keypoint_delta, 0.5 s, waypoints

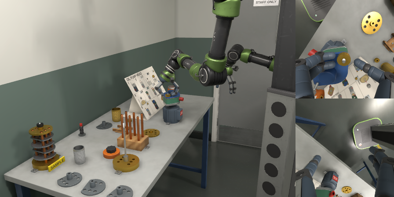R 451 444 1551, 0 100 0, 42 0 -91, 120, tips 0 -69 145, 12 68 147, -12 68 146. L 101 465 1502, -1 100 0, -98 -1 -19, 40, tips 0 29 129, 12 -28 131, -12 -28 131. Base. Camera 646, -1 30 95, 100 3 0

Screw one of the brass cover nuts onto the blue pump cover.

R501500500497500503503500496t500500500i500500500 L499501499510500501491501499t500495500i500505500m500505500 B500500500
